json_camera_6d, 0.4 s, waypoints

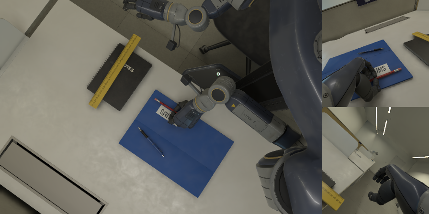R -95 -329 878, -57 -19 80, -73 -31 -60, 37, tips 15 21 124, 21 73 125, 4 73 126, -12 74 122, -28 75 109. L 47 19 941, -31 -10 95, 51 -85 8, 0, tips 18 -35 106, 19 -52 108, 6 -45 62, -10 -43 56, -22 -42 51. Camera 943, 0 -9 -100
{"right": {"position": [-0.095, -0.329, 0.878], "rotation": [-0.365, 0.930, -0.036, -0.734, -0.311, -0.603], "gripper": 0.037, "thumb": [0.015, 0.021, 0.124], "index": [0.021, 0.073, 0.125], "middle": [0.004, 0.073, 0.126], "ring": [-0.012, 0.074, 0.122], "little": [-0.028, 0.075, 0.109]}, "left": {"position": [0.047, 0.019, 0.941], "rotation": [-0.800, -0.511, -0.313, 0.514, -0.854, 0.081], "gripper": 0.000, "thumb": [0.018, -0.035, 0.106], "index": [0.019, -0.052, 0.108], "middle": [0.006, -0.045, 0.062], "ring": [-0.010, -0.043, 0.056], "little": [-0.022, -0.042, 0.051]}}

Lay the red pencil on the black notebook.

{"right": {"position": [-0.095, -0.329, 0.879], "rotation": [-0.365, 0.930, -0.039, -0.737, -0.314, -0.599], "gripper": 0.038, "thumb": [0.015, 0.021, 0.124], "index": [0.021, 0.073, 0.125], "middle": [0.004, 0.073, 0.125], "ring": [-0.012, 0.073, 0.122], "little": [-0.027, 0.075, 0.109]}, "left": {"position": [0.045, 0.015, 0.920], "rotation": [-0.799, -0.511, -0.316, 0.519, -0.852, 0.067], "gripper": 0.000, "thumb": [0.019, -0.037, 0.105], "index": [0.019, -0.049, 0.106], "middle": [0.006, -0.044, 0.066], "ring": [-0.010, -0.042, 0.058], "little": [-0.021, -0.041, 0.053]}}
